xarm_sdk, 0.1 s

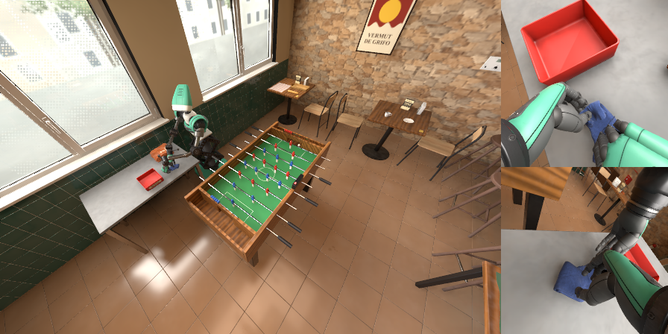R 473 158 30, 1 2 -100, 66 75 2, 14, tips 15 26 124, 15 68 125, 7 44 74, -10 40 66, -22 39 59. L 553 190 43, -39 -36 -85, -90 -4 43, 0, tips 19 -44 122, 21 -60 126, 5 -55 125, -12 -50 122, -28 -52 109. Base. Camera 635 1816 1436, -41 -53 -74, -74 67 -6
right.set_servo_cartesian([473.0, 158.2, 30.1, 178.9, -0.2, 138.7])
right.set_gripper_position(127)
right.move_thumb(14.9, 26.3, 124.5)
right.move_index(15.0, 67.8, 125.5)
right.move_middle(6.5, 43.5, 74.4)
right.move_ring(-9.7, 40.3, 66.1)
right.move_little(-21.6, 39.4, 59.2)
left.set_servo_cartesian([552.5, 189.7, 43.4, 152.8, -18.1, -78.6])
left.set_gripper_position(0)
left.move_thumb(18.6, -43.7, 121.9)
left.move_index(21.0, -60.1, 126.3)
left.move_middle(4.8, -55.0, 125.0)
left.move_ring(-12.2, -50.2, 121.9)
left.move_little(-27.8, -52.0, 109.0)
base.move(0.0, 0.0, 0.0)

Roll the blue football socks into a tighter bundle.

right.set_servo_cartesian([473.1, 158.2, 27.6, 178.8, -0.3, 138.6])
right.move_thumb(15.0, 26.0, 124.5)
right.move_index(14.8, 68.1, 125.5)
right.move_middle(6.5, 43.4, 74.4)
right.move_ring(-9.8, 40.4, 65.7)
right.move_little(-21.4, 39.5, 59.3)
left.move_thumb(21.1, -75.8, 102.7)
left.move_index(19.6, -34.0, 114.5)
left.move_middle(5.0, -43.6, 119.1)
left.move_ring(-12.2, -50.1, 121.9)
left.move_little(-27.7, -51.9, 109.0)
base.move(-0.2, 0.1, 0.0)
